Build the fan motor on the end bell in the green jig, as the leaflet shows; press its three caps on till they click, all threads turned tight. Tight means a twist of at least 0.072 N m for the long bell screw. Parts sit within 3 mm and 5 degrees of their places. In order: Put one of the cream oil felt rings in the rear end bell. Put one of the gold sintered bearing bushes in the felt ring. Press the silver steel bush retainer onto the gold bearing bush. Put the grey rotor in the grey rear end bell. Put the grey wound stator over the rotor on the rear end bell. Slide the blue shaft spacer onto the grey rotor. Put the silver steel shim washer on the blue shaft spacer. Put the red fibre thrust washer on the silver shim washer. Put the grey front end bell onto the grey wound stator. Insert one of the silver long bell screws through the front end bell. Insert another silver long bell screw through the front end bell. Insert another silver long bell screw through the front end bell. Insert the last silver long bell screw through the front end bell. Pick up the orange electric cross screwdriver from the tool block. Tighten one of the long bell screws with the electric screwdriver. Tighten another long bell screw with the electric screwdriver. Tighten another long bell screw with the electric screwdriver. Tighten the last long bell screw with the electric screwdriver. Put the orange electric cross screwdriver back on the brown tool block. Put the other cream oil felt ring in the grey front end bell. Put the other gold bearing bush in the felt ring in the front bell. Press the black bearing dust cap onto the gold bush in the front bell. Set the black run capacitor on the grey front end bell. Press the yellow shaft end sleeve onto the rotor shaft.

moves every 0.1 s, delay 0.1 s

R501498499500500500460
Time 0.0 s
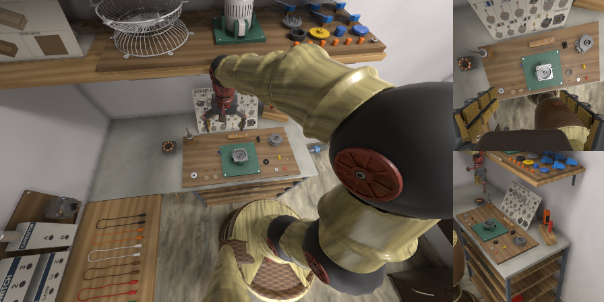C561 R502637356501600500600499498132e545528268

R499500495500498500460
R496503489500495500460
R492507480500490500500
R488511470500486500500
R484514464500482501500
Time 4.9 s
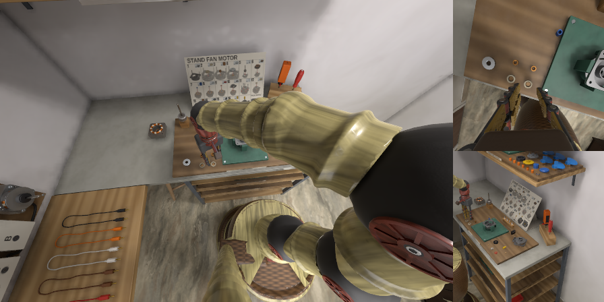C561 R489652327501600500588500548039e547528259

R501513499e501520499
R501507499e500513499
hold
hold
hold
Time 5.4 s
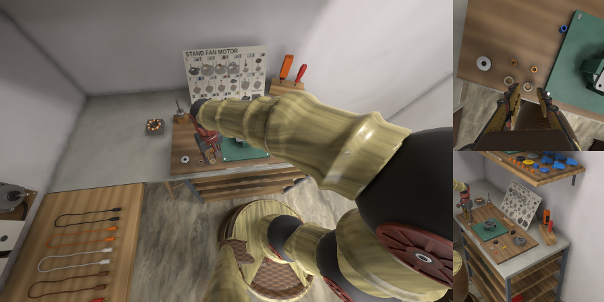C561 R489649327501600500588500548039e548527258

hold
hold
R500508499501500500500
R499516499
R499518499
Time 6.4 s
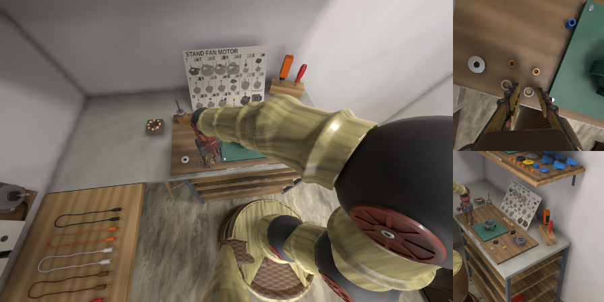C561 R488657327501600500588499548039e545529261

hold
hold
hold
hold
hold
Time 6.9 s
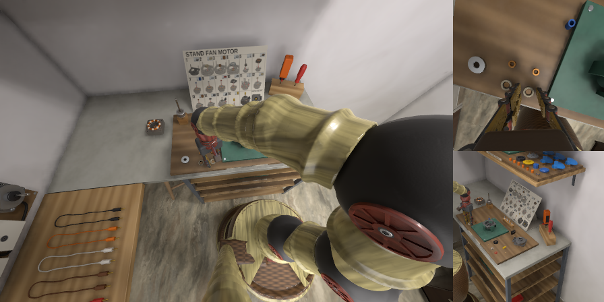C561 R488657328501600500588499548036e545529261

hold
hold
hold
R501499499500500501491
hold
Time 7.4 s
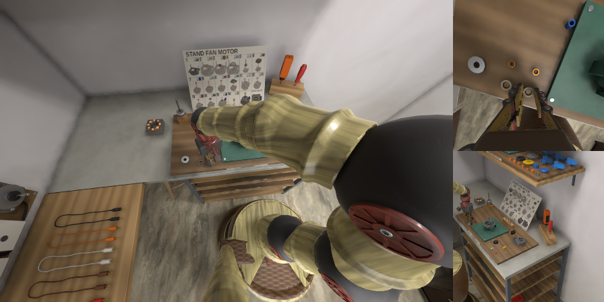C561 R488657328501600500588499548024e545529261

hold
hold
hold
hold
hold
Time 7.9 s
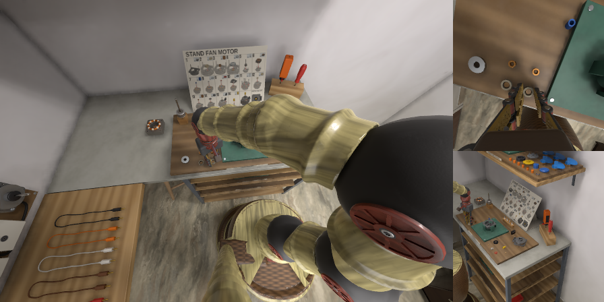C561 R488657328500600500588500548024e545529261

hold
hold
hold
hold
R501491499500499500500
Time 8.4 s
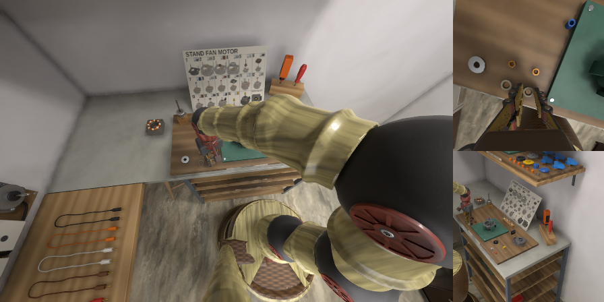C561 R488657328500600500588500548024e545529261

R502481500500497500500
R508469505501492500500
R516463511500487500500
R521465515500483500500
R524474518500482499500
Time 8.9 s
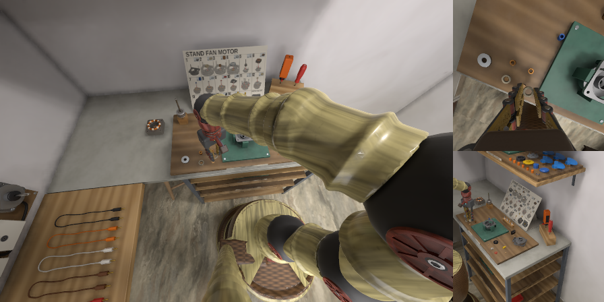C561 R492645331499600500580500560024e549527257

R527480522500482499500
R531482524500482499500
R532483525501484499500
R530485523501485499500
R527488520501487499500
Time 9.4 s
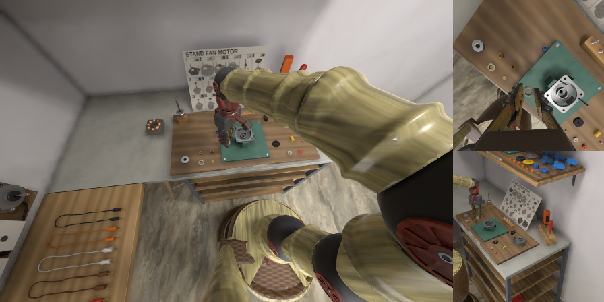C561 R505636342499600500560501580024e551526255

R524490519501487499500
R523491517501486499500
R523491517501486500500
R523492517500488500500
R521494516500490499500
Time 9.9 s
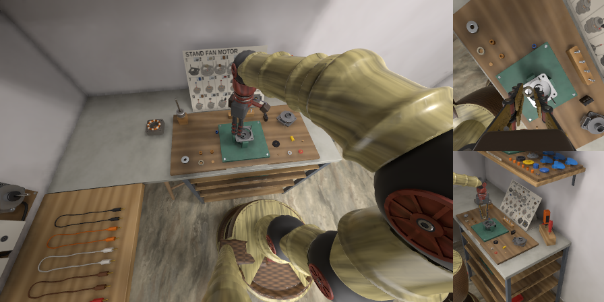C561 R517631352499600500539500592024e551526258

R516501512501493499500
R510507506501496499500
R505505501
R502500500
hold
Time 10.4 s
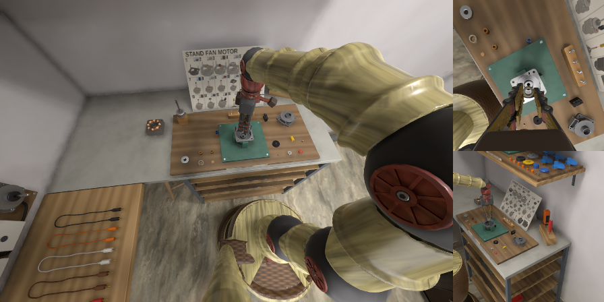C561 R524632357500600500528500596024e551526262

hold
R501499499
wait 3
R501507499
R502515499
R502522499
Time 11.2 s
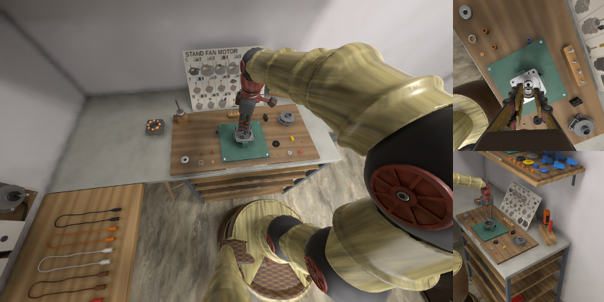C561 R524633358500600501528499596024e551527262

R502522499
R501517498
R501510499501501501500
R501504499501505500500
R501501499500510500500
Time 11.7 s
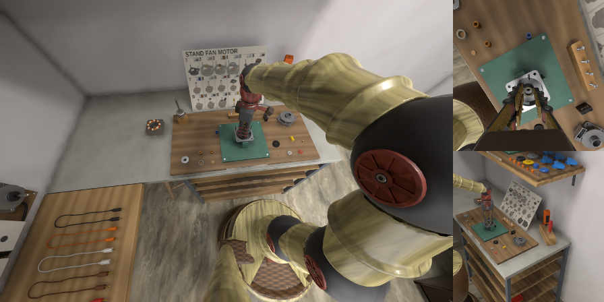C561 R525643357500600500528500596024e550528265

R501500499500514500500
R501499499500516500500
R501499499500514500500
R500499499500509500500
R500499499500505500500
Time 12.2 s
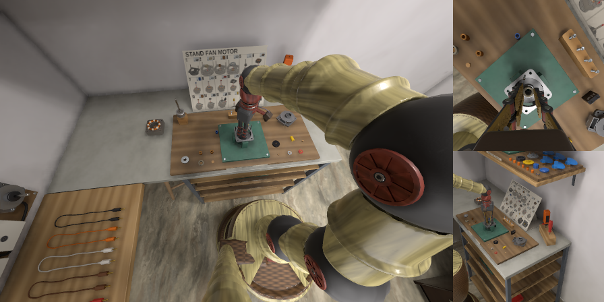C561 R525644358500600501550499587024e550528266

R501499499
hold
hold
R501499499500500500510
R501499499500500500507
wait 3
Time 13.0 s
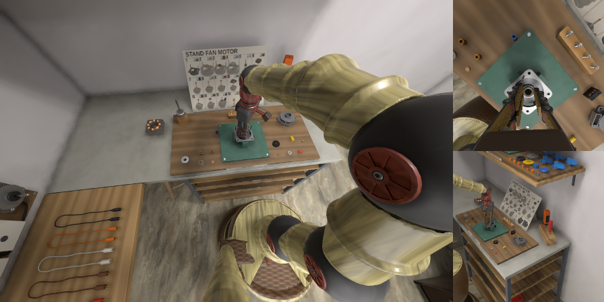C561 R525644358501600500554499584024e550528266

hold
hold
hold
hold
hold
R501490499
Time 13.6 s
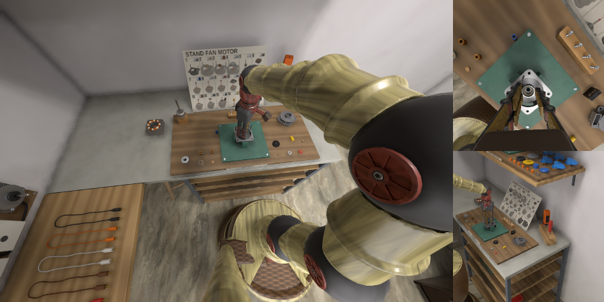C561 R525644358501600501554499584031e550528266

R500482497500499501500
R498477488500496501500
R495480478500494500497
R486490471500494500500
R475500469500495500500
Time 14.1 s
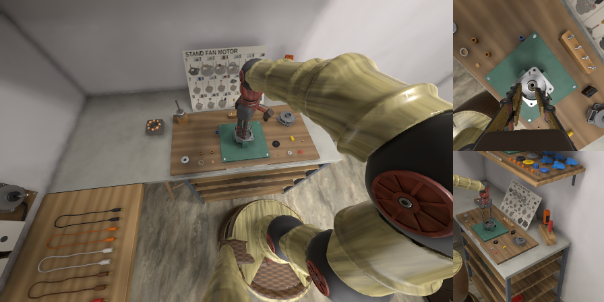C561 R524638354500600500551500586031e551527259

R462507475499493500500
R453508483499491500500
R450509491499491501500
R451510494499492501500
R455514495500493501500
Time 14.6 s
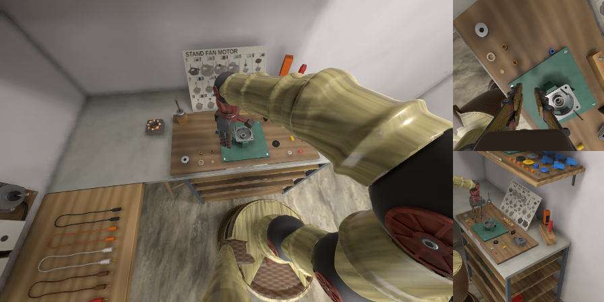C561 R504640342501600500538499593028e550527258

R461519495500493501500
R475522497500495502500
R489520499500497502500
R498511499
R501503499500500501500
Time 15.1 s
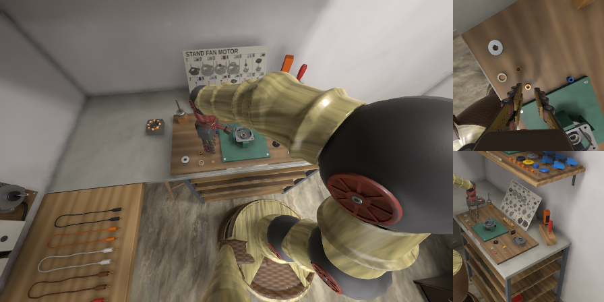C561 R488649340501600500529500596028e542529266

hold
hold
hold
hold
R500504499
R499510499
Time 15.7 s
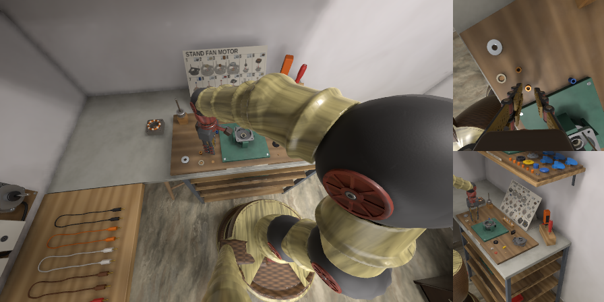C561 R487651340500600500528500596028e542529267

R499512499
R500509499
R501504499
hold
hold
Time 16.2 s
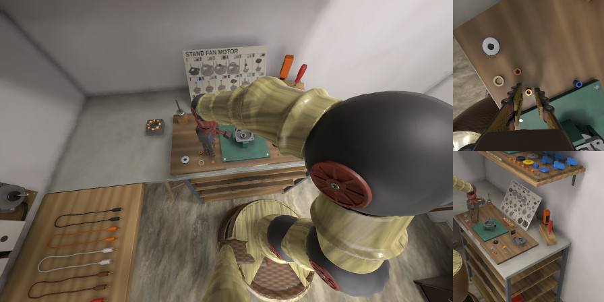C561 R487656340500600500528500596028e540530269

R501499499500500500482
hold
hold
hold
hold
hold
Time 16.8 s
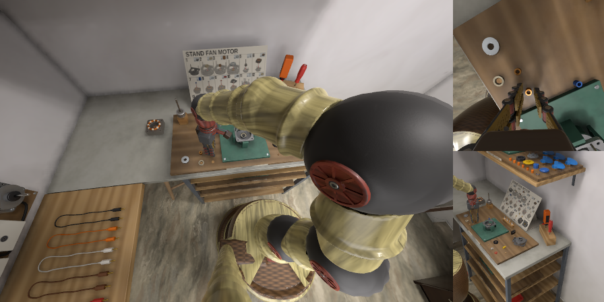C561 R487657340500600500528500596025e540530269

hold
hold
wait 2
R501490499
R503481500
R512469504
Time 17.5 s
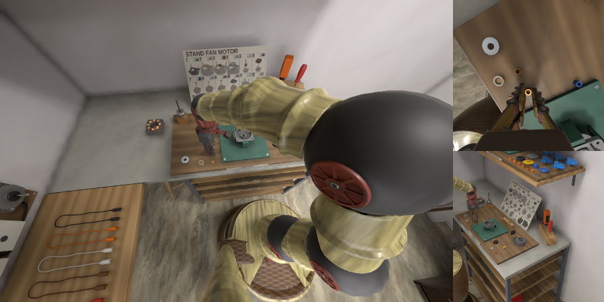C561 R487656340500600500528500596013e540530269

R524464509
R534464514
R539468516
R541473517
R542475518
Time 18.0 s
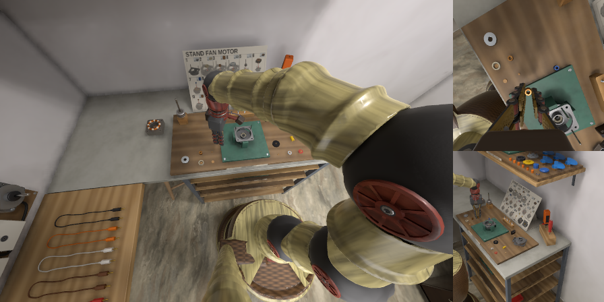C561 R499639346499600500528501596013e547527262

R544479518
R544485518
R539499515
R530512512
R519519507
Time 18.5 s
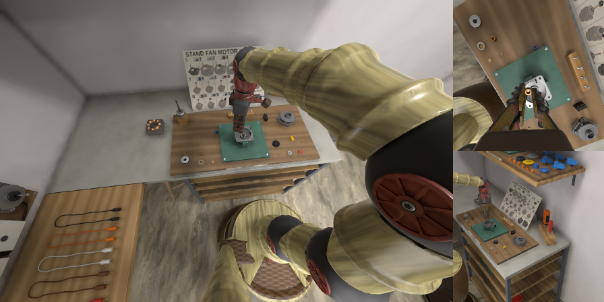C561 R518631355499600499528501596013e550526261

R509518503
R504511499
hold
hold
hold
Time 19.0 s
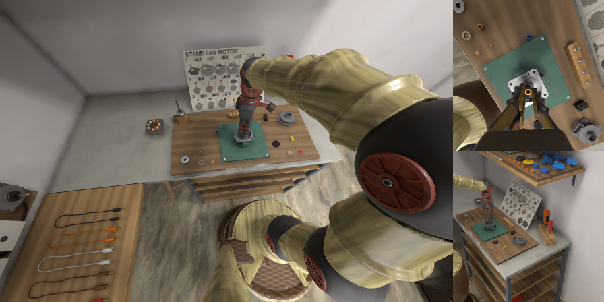C561 R525639357500600500528500596013e550527264

hold
hold
R500505499
R500511499
R500512499
R501508499
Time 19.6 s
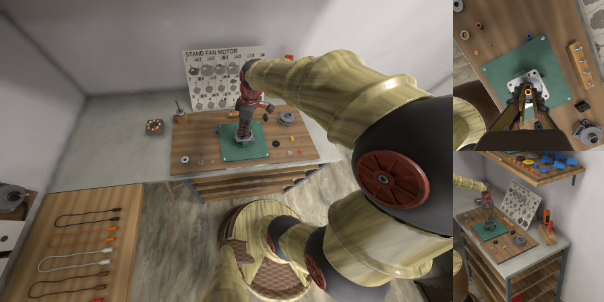C561 R525640358500600499528500596013e550528266

R501505499500504500500
R501502499500509500500
R501501499500515500500
R501501499501517500500
R501500499501515500500
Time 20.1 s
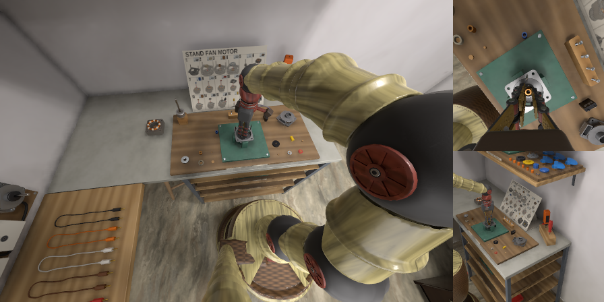C561 R525644358500600499539500592013e549528267

R501498499500510501500
R501499499500505501500
hold
hold
R501498499500500500510
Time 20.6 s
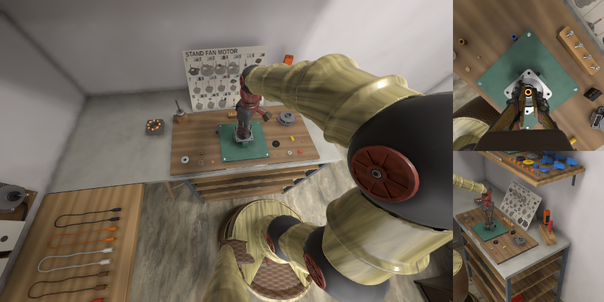C561 R525644358500600500553500585013e550528266

R501498499500500500507
hold
hold
hold
hold
hold
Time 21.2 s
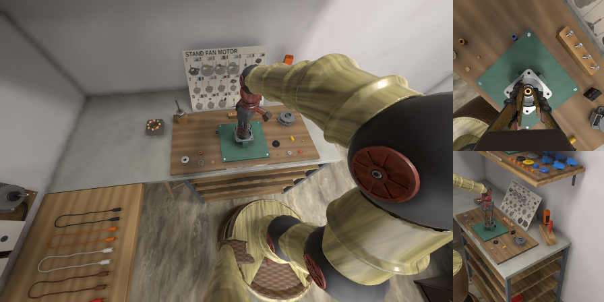C561 R525644358500600500553500585020e550528266

hold
R501491498
R500481498
R495468497500499500500
R487462494500497500529
R473468489500495500500
R461482483500495500500
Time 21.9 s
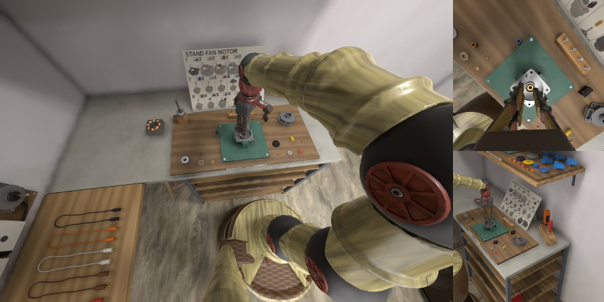C561 R522633357500600500552500585020e550527261

R455496481499495500500
R453503481499495500500
R453507481499495501500
R452507480500495501500
R452508479500496501500
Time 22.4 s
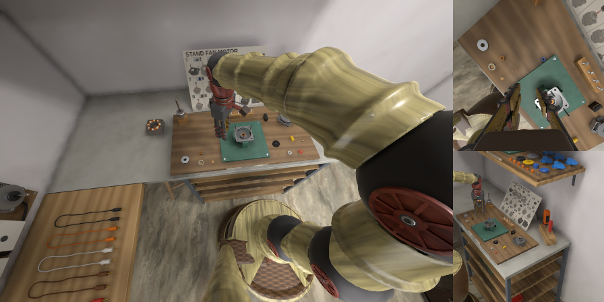C561 R499631347501600500544499590041e548526261

R452508479500496501500
R452509480499495502500
R452509480499495502500
R453512480500495501500
R455517480500495501500
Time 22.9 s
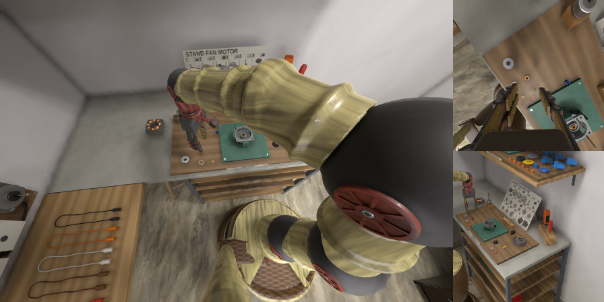C561 R474636337501600500536499593049e541528265

R461526483500495501500
R469532487500495502500
R483530492
R494522496
R500511498500499501500
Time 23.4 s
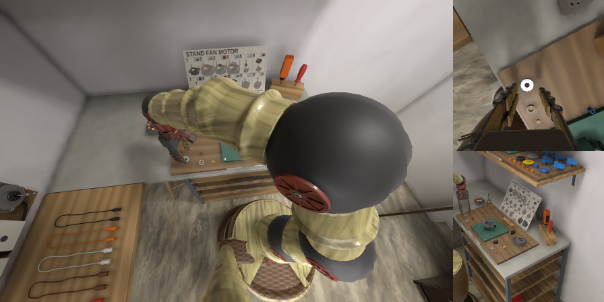C561 R457649329501600501529499596049e530531270

R501503499
hold
hold
hold
R500505499
R499510499
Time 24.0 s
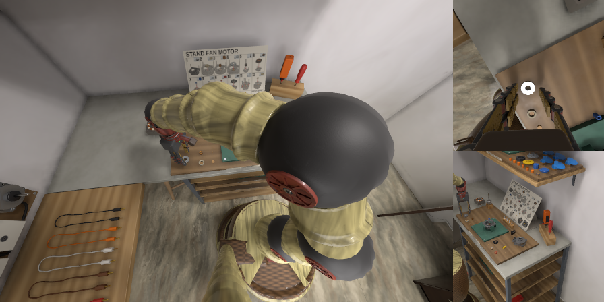C561 R456652329500600500528499596049e529532271

R499512498499501500500
R500509498
R501505499500500500500
hold
hold
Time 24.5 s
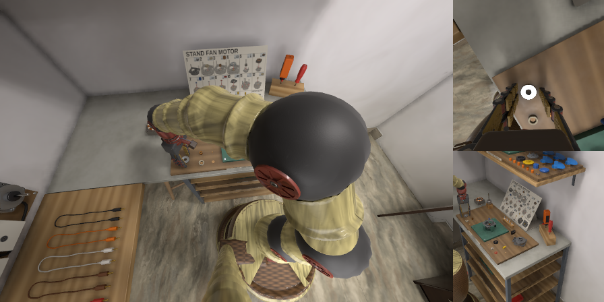C561 R456658329501600500528500596049e526534273

R501498499500500500481
hold
hold
hold
hold
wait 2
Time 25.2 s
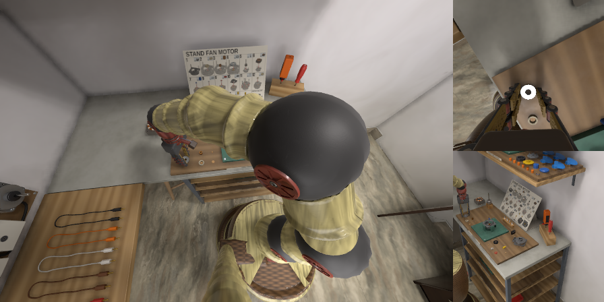C561 R455658329501600500528500596037e526534273

hold
R501498499500500501493
R501498499500500501504
hold
hold
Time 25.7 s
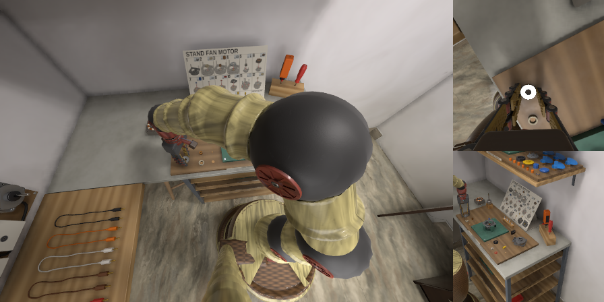C561 R456658329500600500528500596036e527533273

hold
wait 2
R501490499
R502480500
R507466502
R515458504
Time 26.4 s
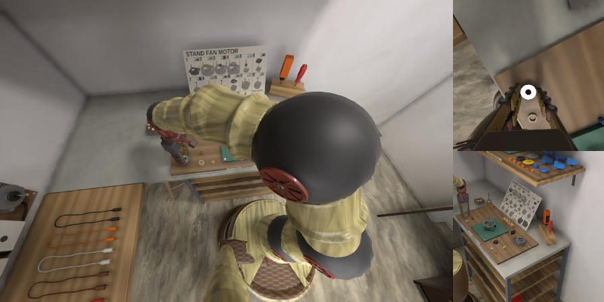C561 R456654329500600500528500596036e528533271

R526458509
R537465513
R544474516
R547481517
R549487518
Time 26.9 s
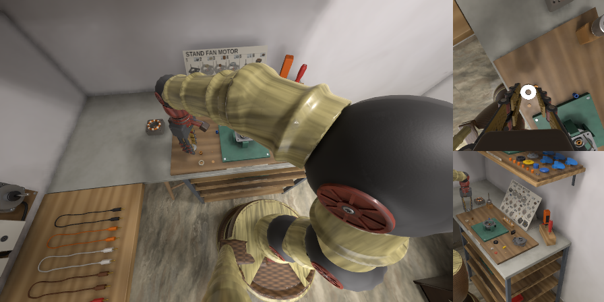C561 R470636335499600499528501596036e540528265

R550489519
R550490519
R550490519
R550490518
R550490518
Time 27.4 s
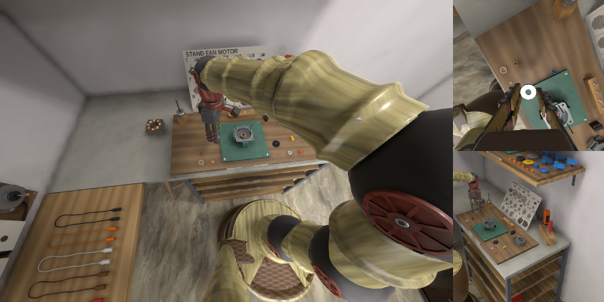C561 R495631345499600499528501596036e548526261

R549493518
R548498518
R544509517
R537519514
R523524508
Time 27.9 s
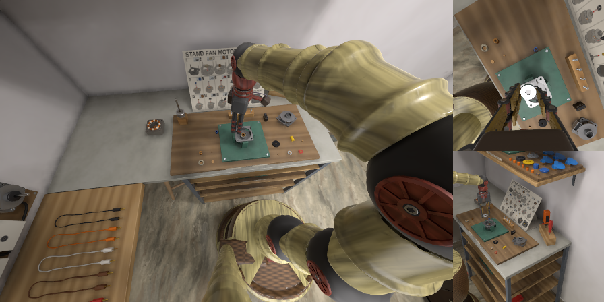C561 R519629355499600499528501596036e550526261

R510520503
R503511499501500500500
hold
hold
hold
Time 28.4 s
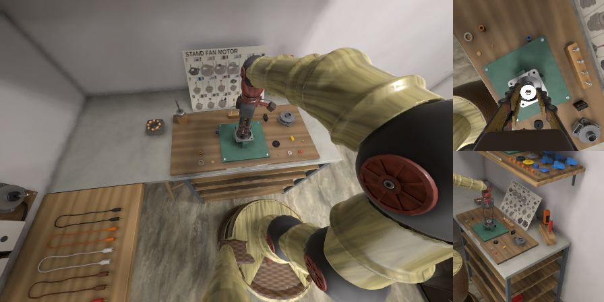C561 R525638357499600499528501596036e550527264

hold
hold
hold
R501501500497500500500
R501505501494500500500
